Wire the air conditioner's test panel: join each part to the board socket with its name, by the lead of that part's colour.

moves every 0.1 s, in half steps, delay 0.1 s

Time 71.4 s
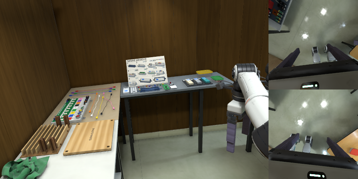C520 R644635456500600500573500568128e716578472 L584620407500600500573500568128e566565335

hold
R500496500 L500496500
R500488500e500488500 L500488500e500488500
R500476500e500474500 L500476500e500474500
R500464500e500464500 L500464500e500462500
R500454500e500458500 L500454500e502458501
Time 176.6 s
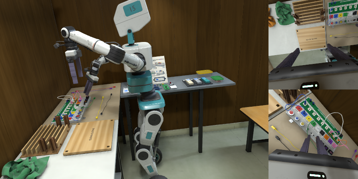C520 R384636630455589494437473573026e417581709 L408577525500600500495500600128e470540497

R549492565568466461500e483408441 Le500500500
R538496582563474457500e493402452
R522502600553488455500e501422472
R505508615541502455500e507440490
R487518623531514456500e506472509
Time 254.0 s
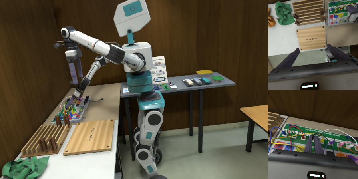C520 R342657615430571492489500599010e413583686 L408577525500600500495500600128e470541497

R501516498
R502516501
R502518501
R503526502500500496500
R504534505
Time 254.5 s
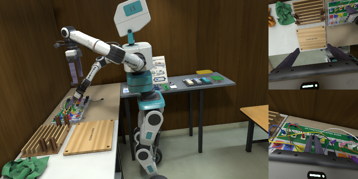C520 R342659615429570491488500599010e414585686 L408576525500600500495500600128e470541497

R506544506501500491500
R506552506502502489500
R506546506
R506542506504500491500
Re502504494
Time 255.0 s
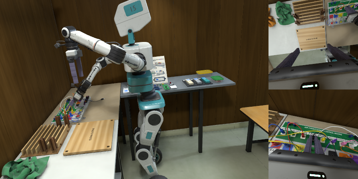C520 R342661615429570492489500599010e414586685 L408577525500600500495500600128e470541497

hold
hold
R503520502502500494500
R500506500501500498516
R500502500500500500500
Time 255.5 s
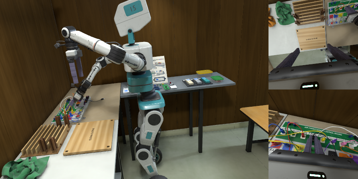C520 R342661615429570492488500599010e414585685 L408577525500600500495500600128e470541497

hold
hold
R503498499
R513484501501500498500
R527464506502498497500
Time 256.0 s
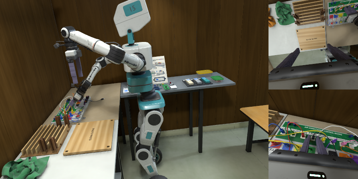C520 R342661615429570492488500599026e414585685 L408577525500600500495500600128e470541497

R549440513505496489500e494448532
R570422521509494482500e494428539
R582420531516488472500e497420538
R586428541525484461500
R580438549531480451500
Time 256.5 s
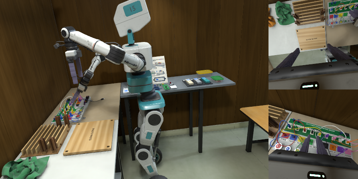C520 R357645619439579493483495598026e413571694 L408577525500600500495500600128e470541497

R577454554534476443500
R572468558536474440500
R568478561538472437500
R563488564537474436500
R561496568536478437500
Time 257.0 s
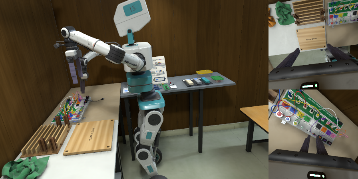C520 R377633634484598513455481587026e414559695 L408577525500600500495500600128e470541497

R564508574533482438500e496506462
R563520579530488439500e498504466
R556538586522498448500e496510483
R551560587517508456500e498526503
R546580580511512464500e497552515
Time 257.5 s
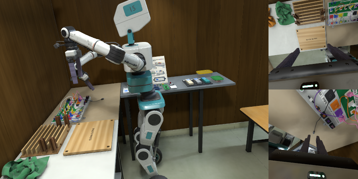C520 R394639657537583541435492575026e413563688 L408577525500600500495500600128e470540497

R542590565508510472500e498566511
R530584546507506481500
R520568527505502489500
R513544513
R506524506501500498500
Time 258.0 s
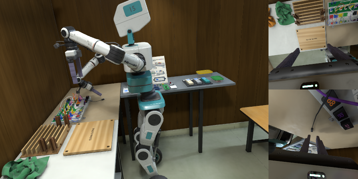C520 R403660671556571543439500579026e413578689 L408577525500600500495500600128e470541497

hold
R500502500
hold
hold
R502504494
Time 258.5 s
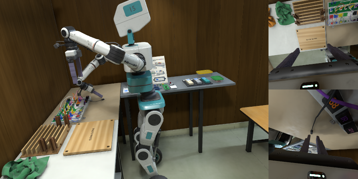C520 R404662671556570543439500579026e413579689 L408577525500600500495500600128e470541497

R506510487499500502500
R513518491
R514522500
R509520501
R503514499500500500484
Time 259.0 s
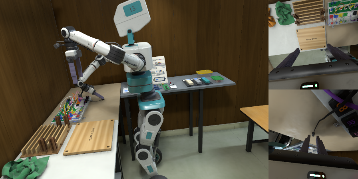C520 R406665670556571543439500579026e413580689 L408577525500600500495500600128e470541497

R500508500
hold
hold
R500502500
R500512500
R500524500500500500494
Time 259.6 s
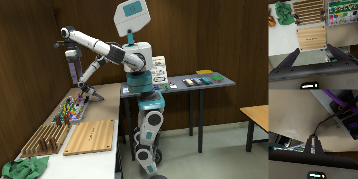C520 R406667670556571543439500579012e413582688 L408577525500600500495500600128e470541497

R500522500
hold
hold
hold
hold
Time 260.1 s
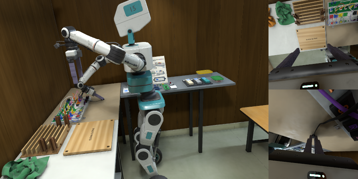C520 R406667670557570544439500579010e413583687 L408577525500600500495500600128e470541497

R498504496496500507500
R493484493492502512500e495466526
R479446484487504520500e497432546
R470414476482504531500e500410562
R463408469477506543500e514404578
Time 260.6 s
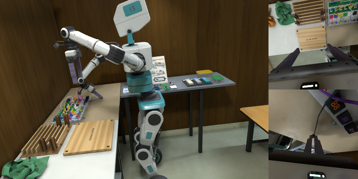C520 R403660668548579538440498580010e413576692 L407577525500600500495500600128e470541497

R457416467473508549500e525408580
R453426465470510554500
R448434462469510556500
R441450459467508555500
R430464457467508555500
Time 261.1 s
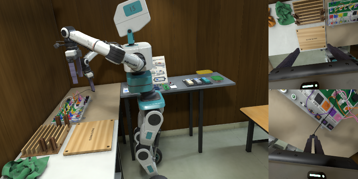C520 R388638657499600508450493587010e421552716 L408577525500600500495500600128e470541497

R421480456467508555500
R414494456467506555500e515510531
R409514456469506552500
R411532457471506548500
R426556464475504543500
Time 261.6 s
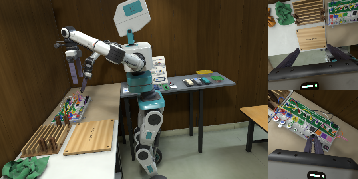C520 R368637646456588484459496591010e424554723 L408577525500600500495500600128e470541497

R444572473480504535500
R465576484485502524500
R481570493491502513500
R493550500497502508500e499542494
R498528499e499518497
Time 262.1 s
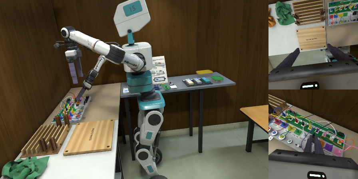C520 R356655640436572473462500592010e423575723 L408577525500600500495500600128e470541497

R500512500e498502496
Re498500496
R501500503500500500500
hold
hold
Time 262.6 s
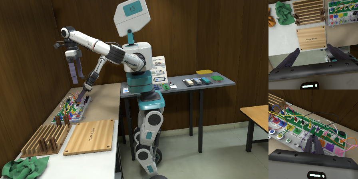C520 R356656641436572473462500592010e422575722 L408577525500600500495500600128e470541497

hold
hold
hold
R500508500
R501516498
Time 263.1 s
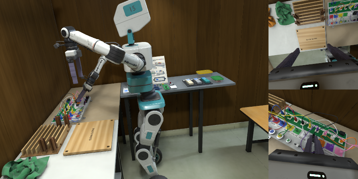C520 R357656641436572473462500592010e423576723 L408577525500600500495500600128e470541497

R501518498
R499514502
R499516502501500498500
R501522503
R504528505502502497500
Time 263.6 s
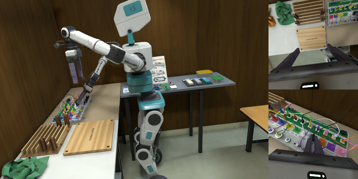C520 R356659640436572473461500592010e423578722 L408577525500600500495500600128e470541497

R506538506503502495500
R507548507504500491500
R509550508506500487500
R511552509
hold
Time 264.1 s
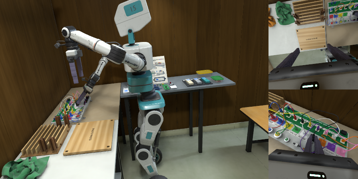C520 R356660640434571474462499592010e423580722 L408576525500600500495500600128e470541497

hold
hold
R511552509504502486500
R512554510505502484500
R512556510
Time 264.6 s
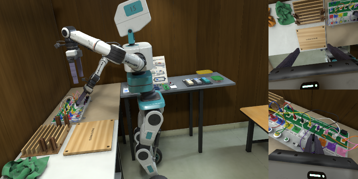C520 R356661640434571474462499593010e423580722 L408577525500600500495500600128e470541497

R512554510
hold
R511552509
hold
hold
R505528503503500492500e495496492
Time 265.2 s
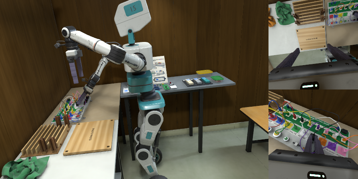C520 R357662641435571474462499593010e423581722 L408576525500600500495500600128e470541497

R500508500501500498516e498494499
R500504500500500500500e498498496
Re498498496
R498502499
R498502499
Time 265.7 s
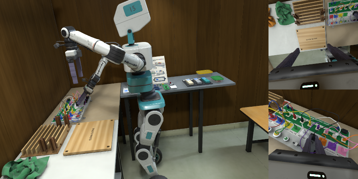C520 R357662641434571474462500593026e423580722 L408577525500600500495500600128e470541497

hold
R502498501
R508490503
R517480506
R530460512
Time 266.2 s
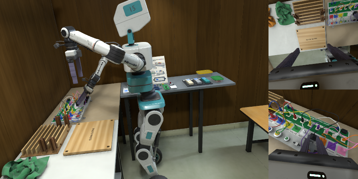C520 R358661641435571474462499593026e423579722 L408577525500600500495500600128e470541497

R540438516
R548414521e523448538
R552400522e528436542 Le500500500
R546406518
R533424512
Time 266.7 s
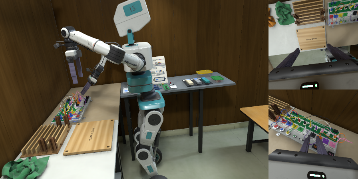C520 R370640646434571473462500593026e428568732 L408577525500600500495500600128e470541497

R517458506
R506486502
R500500500
hold
hold
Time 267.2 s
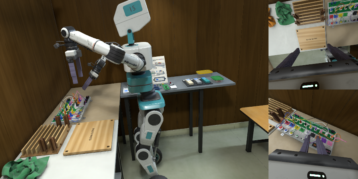C520 R373632647435571474462500593026e432563736 L408577525500600500495500600128e470541497

hold
hold
hold
hold
hold
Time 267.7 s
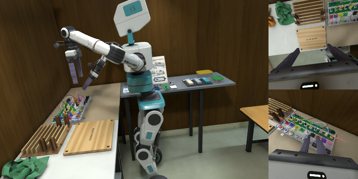C520 R373632647435571474462500593026e432563735 L408577525500600500495500600128e470541497

done
